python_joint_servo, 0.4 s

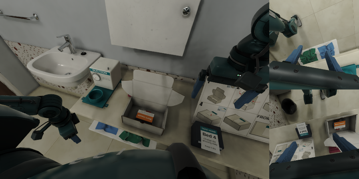R joints 102 40 -86 113 -77 97 -106, 396 -131 364, 0 0 -100, 0 100 0, 110. L joints 61 95 -101 136 60 -61 14, 227 353 118, 0 -1 -100, 57 82 -1, 70. Torso joints 424. Base. Head 19 46. Camera 106 26 633, 66 23 -72, 33 -94 0
right.servo_j([1.781, 0.692, -1.507, 1.967, -1.343, 1.689, -1.847])
right.gripper.move(0.110)
left.servo_j([1.068, 1.651, -1.771, 2.375, 1.055, -1.067, 0.249])
left.gripper.move(0.070)
torso.move(0.424)
base.move(0.000, 0.000, 0.000)
head.move(0.334, 0.800)

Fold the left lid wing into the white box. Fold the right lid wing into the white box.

right.servo_j([1.720, 0.661, -1.532, 1.846, -1.356, 1.624, -1.665])
right.gripper.move(0.072)
left.servo_j([1.123, 1.567, -1.669, 2.219, 1.285, -1.004, -0.068])
left.gripper.move(0.032)
